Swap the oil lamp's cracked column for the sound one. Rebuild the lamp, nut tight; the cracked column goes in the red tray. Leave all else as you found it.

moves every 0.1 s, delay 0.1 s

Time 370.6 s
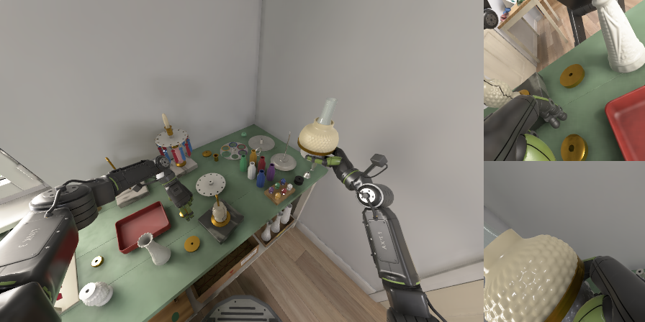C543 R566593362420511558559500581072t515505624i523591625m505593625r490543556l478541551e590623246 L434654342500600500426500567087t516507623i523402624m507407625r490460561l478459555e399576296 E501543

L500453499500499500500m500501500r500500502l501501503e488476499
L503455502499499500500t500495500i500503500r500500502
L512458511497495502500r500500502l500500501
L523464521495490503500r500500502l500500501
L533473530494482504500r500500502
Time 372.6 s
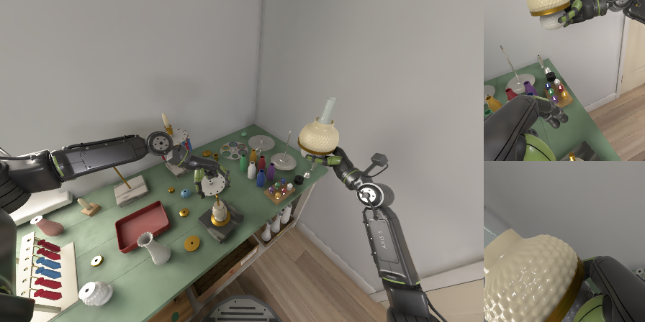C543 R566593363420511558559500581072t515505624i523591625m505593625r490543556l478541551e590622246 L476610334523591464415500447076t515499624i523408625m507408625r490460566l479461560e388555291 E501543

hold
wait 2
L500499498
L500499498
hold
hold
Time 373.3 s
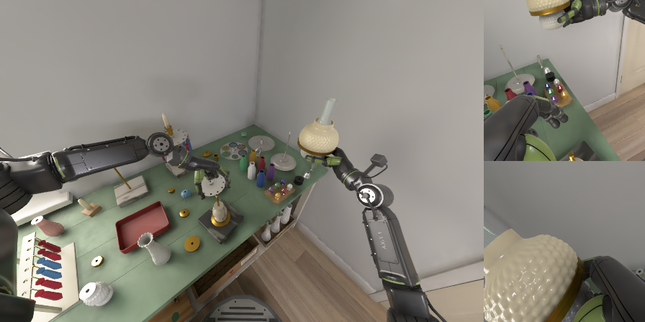C543 R566593363420511558559500581072t515505624i523591625m505593625r490543556l478541551e590623246 L476611334523591464415500447076t515499624i523408625m507408625r490460566l479461560e388556291 E501543

L499515498
L499531498
L499541498
L499544499
L500545499e508523503
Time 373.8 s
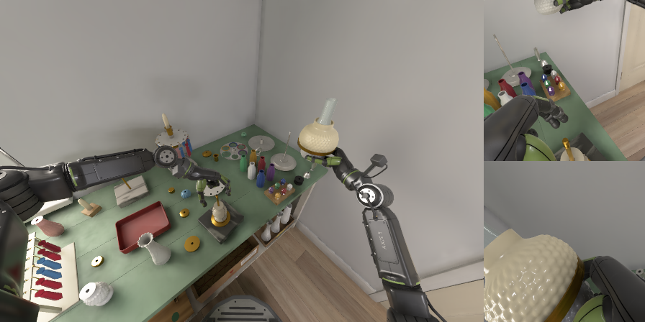C543 R566593363420511558559500581072t515505624i523591625m505593625r490543556l478541551e590623246 L476627333522591464415500447076t515499624i523408625m507408625r490460566l479461560e390564291 E501543

L500543499e509520504
L500537498
L499527498
L499513499
L499503499
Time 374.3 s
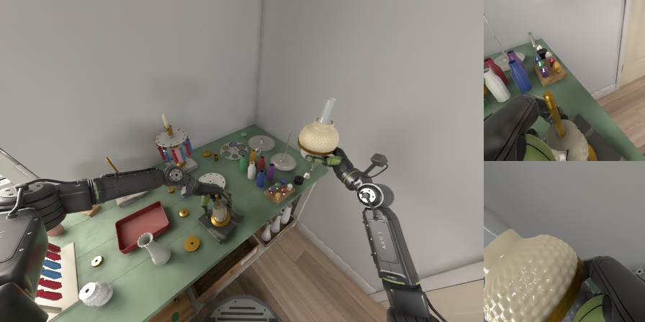C543 R566593363420511558559500581072t515505624i523591625m505593625r490543556l478541551e590623246 L476644333522591464415500447076t515499624i523408625m507408625r490460566l479461560e393572292 E501543

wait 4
L500498500
hold
hold
hold
Lt500493500i500506500m500505500
hold
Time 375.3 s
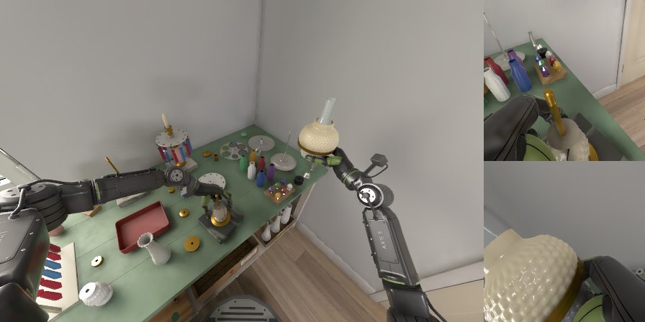C543 R566593363420511558559500581072t515505624i523591625m505593625r490543556l478541551e590623246 L476644334522591464415500447075t515498624i523408625m507408625r490460566l479461560e393572292 E501543

Lt500493500i500506500m500505500
Lt499494500i500506500m500505500
Lt499494500i500506500m500505500
Li500505500m500505500
Lt500496500i500505500m500505500
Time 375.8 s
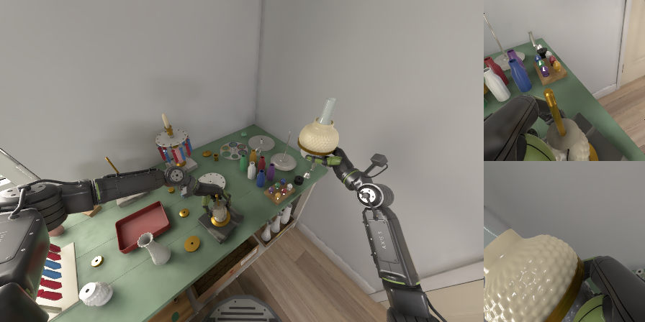C543 R566593363420511558559500581072t515505624i523591625m505593625r490543556l478541551e590623246 L476644334522591464415500447055t515488624i523419625m506416625r490460566l479461560e393572292 E501543

Lt500496500i500505500m500505500
Lt500496500i500505500m500505500
Lt500501500i500499500m500505500
Lt501497500i500502500m500501500
Lt501486499i500506500m500505499r500500498l500500498
Lt502476496i499512498m500509497r500500497l501500497
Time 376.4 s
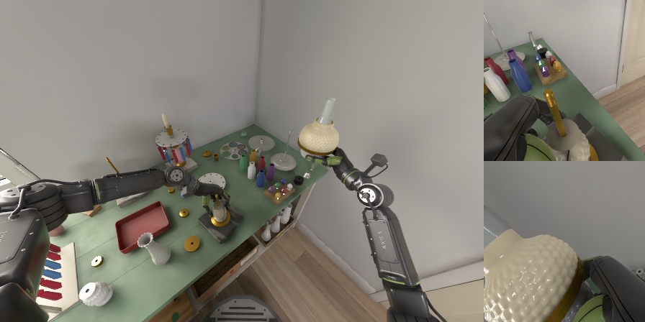C543 R566593363420511558559500581072t515505624i523591625m505593625r490543556l478541551e590623246 L476644334522591464415500447049t515486624i524422625m506422625r490460566l479461560e393572292 E501543

Lt502474495i499512498m500512497
L500491499t502473494i498514498m499514497r500500497l501499497
L499475499r500500497
L499460499l500500498
L499451499i499514497r500500497l500500498e493476499
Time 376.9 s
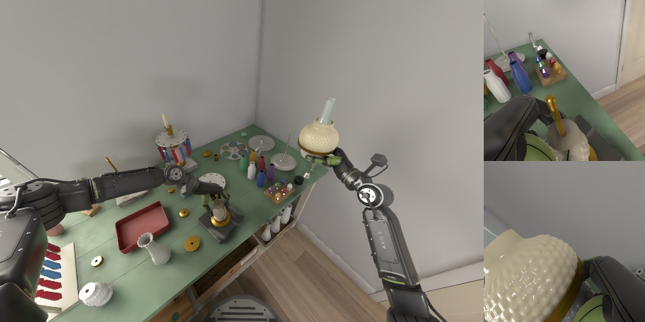C543 R566593362420511558559500581072t515505624i523591625m505593625r490543556l478541551e590623246 L476640333522591464415500447045t515483624i523423626m506423626r490460562l479460555e392570292 E501543

L499450499e495475500
L499451499t502474494r500499497l500499498e496477500
L499452499e496478499
L499451499e497479499
L496452500r500499499l500499498e496481498
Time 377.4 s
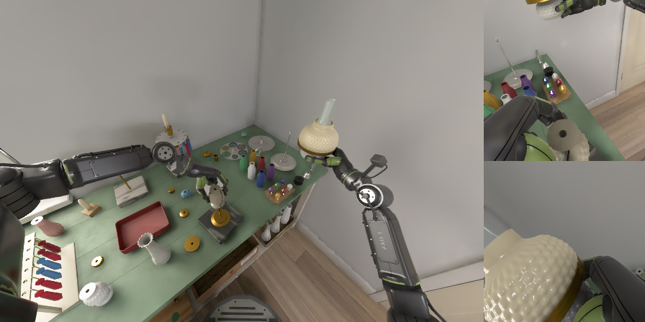C543 R566594362420511558559500581072t515505624i523591625m505593625r490543556l478541551e590623246 L476613334522591464415500447045t515483625i524424625m505423626r490459558l479459553e388556290 E501543

L490455502e496484496
L476467506e493489492
L459487512500501500500m501513496r499499499e490499489
Rt505555483i496469497m502469493 L446504515e489508488
L443510515500501500500e490508489
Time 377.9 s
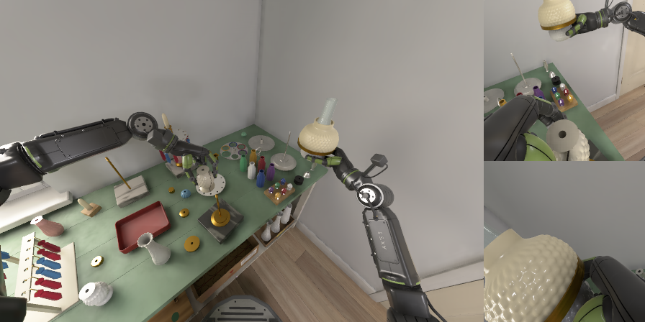C543 R566593363420511558559500581072t515505624i523591625m505593625r490543556l478541551e590622246 L463598338522591464415500448045t515483625i524424625m506423626r490458556l478458551e383552285 E501543

L442513511500501500500e491508488
L442513505500502500500e491509487
L443513498e490508485
L444513491e489506483
L445513485500501501500e488503480
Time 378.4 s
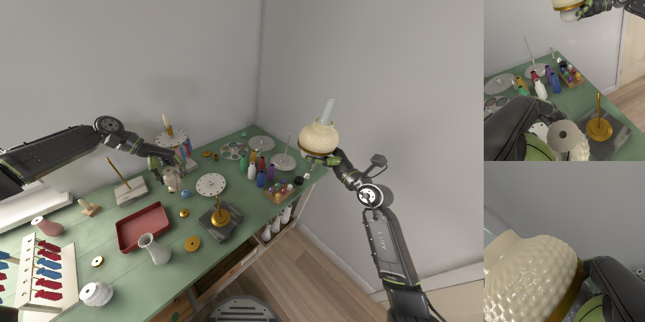C543 R566594362420511558559500581072t514505624i523591625m506593625r490543556l478541551e590623246 L435605342522591464414501449045t515483625i524424625m507423626r490458556l478458551e378556279 E501543

L445513480e488501478
L448514477500501500500
L451516476500501500500
L461525479
L477533487500501500500
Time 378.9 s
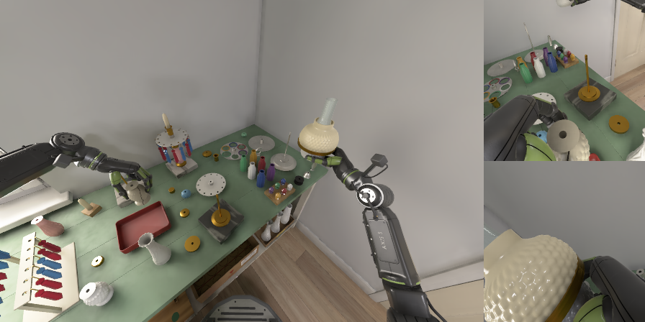C543 R566593363420511558559500581072t514505624i523591625m506593625r490543556l478541551e590623246 L404615331521591463413500450045t515484625i524424625m507423626r490458556l478458551e372559266 E501543

L489540493
L497543497
L501539499
L501531499e507511511
L501518499e505506508
